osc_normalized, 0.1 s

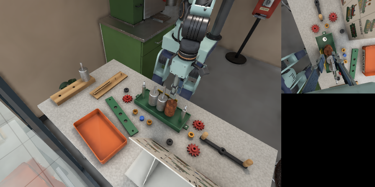R 403 151 194, 1 0 -100, 100 -5 1, 32. Base. Camera 857 280 671, -55 -38 -75, -60 80 2

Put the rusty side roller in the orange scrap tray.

[0.004, -0.006, -0.077, 0.000, 0.000, 0.000, 0.54, 0.000, 0.000, 0.000]
